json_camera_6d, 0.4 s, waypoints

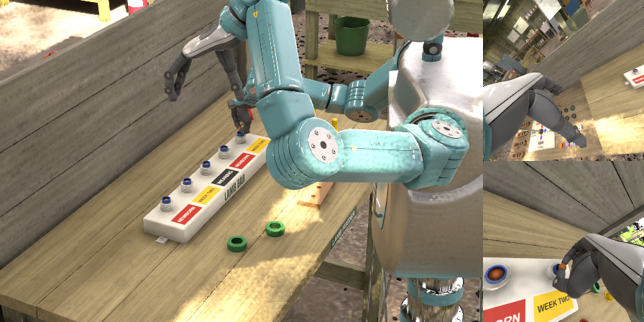R -1 -85 2237, 3 88 48, -38 -44 81, 4, tips 18 32 107, 18 59 108, 6 45 63. L -60 -120 1368, 2 87 49, 99 6 -15, 96, tips 15 12 123, 21 -106 124, 4 -106 125. Base. Camera 1087, -2 -87 -48
{"right": {"position": [-0.001, -0.085, 2.237], "rotation": [-0.923, 0.206, -0.324, -0.383, -0.437, 0.814], "gripper": 0.004, "thumb": [0.018, 0.032, 0.107], "index": [0.018, 0.059, 0.108], "middle": [0.006, 0.045, 0.063]}, "left": {"position": [-0.060, -0.120, 1.368], "rotation": [0.163, -0.485, 0.859, 0.986, 0.060, -0.154], "gripper": 0.096, "thumb": [0.015, 0.012, 0.123], "index": [0.021, -0.106, 0.124], "middle": [0.004, -0.106, 0.125]}, "base": [0.000, 0.000, 0.000]}

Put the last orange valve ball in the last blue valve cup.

{"right": {"position": [-0.001, -0.081, 2.238], "rotation": [-0.924, 0.205, -0.324, -0.383, -0.439, 0.813], "gripper": 0.005, "thumb": [0.018, 0.032, 0.107], "index": [0.018, 0.059, 0.108], "middle": [0.006, 0.045, 0.063]}, "left": {"position": [-0.060, -0.120, 1.368], "rotation": [0.163, -0.485, 0.859, 0.986, 0.060, -0.154], "gripper": 0.096, "thumb": [0.015, 0.012, 0.123], "index": [0.021, -0.106, 0.124], "middle": [0.004, -0.106, 0.125]}, "base": [0.000, 0.000, 0.000]}
